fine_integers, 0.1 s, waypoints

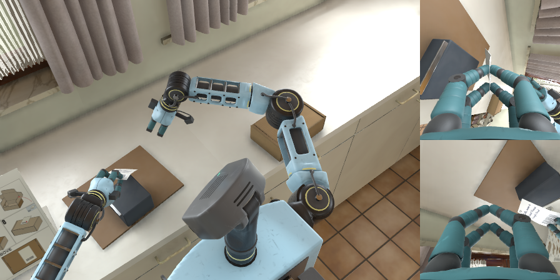R 603 -77 205, 33 31 -89, -68 73 1, 0, tips 19 -7 130, 19 6 131, -19 6 130, -19 -7 130. L 531 116 173, 64 -56 -52, 39 -34 86, 0, tips 18 5 130, 19 -6 130, -19 -5 131, -19 6 131. Base. Camera -214 222 1119, 55 -34 -76, -57 -82 -5
60314,-7696,20482,-9781,25050,2448,0,1857,-713,13006,1857,587,13086,-1857,635,13024,-1857,-676,13006,53051,11634,17289,19648,8905,5018,0,1847,518,13006,1857,-603,13037,-1857,-536,13100,-1857,564,13085,0,0,0

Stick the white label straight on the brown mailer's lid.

60512,-7668,20511,-9710,24941,2392,0,1857,-505,12962,1857,327,12853,-1857,216,12902,-1857,-349,12862,54405,6466,18628,17422,13329,7745,0,1847,-526,12519,1857,1063,12135,-1857,1365,12021,-1857,-1311,12074,2,67,2
